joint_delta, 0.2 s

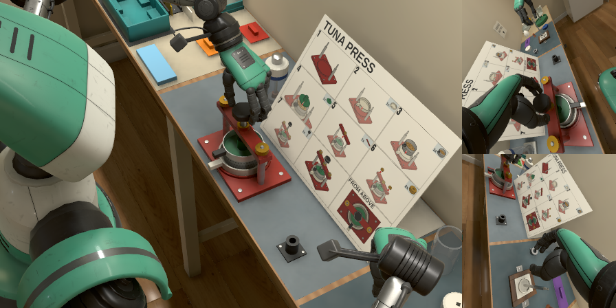R joints 52 78 -27 110 102 -76 -22, 464 -302 170, 0 -1 -100, 64 76 -1, 34, tips 15 22 124, 23 71 126, 6 71 125, -10 40 66, -21 39 60. L joints 135 60 -123 110 128 -53 -38, 463 150 156, 0 0 -100, -29 96 0, 51, tips 15 -13 125, 24 -79 125, 7 -80 126, -10 -41 64, -21 -39 59. Torso joints 233. Base. Camera 20 -672 1041, 30 60 -74, 89 -46 -1

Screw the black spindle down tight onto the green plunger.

R500500500500500500500499t500499500m500500499r500501499l501500499 L608508404592330590841499t500500500i500500500m500501500r500500501l500500500 B500500500
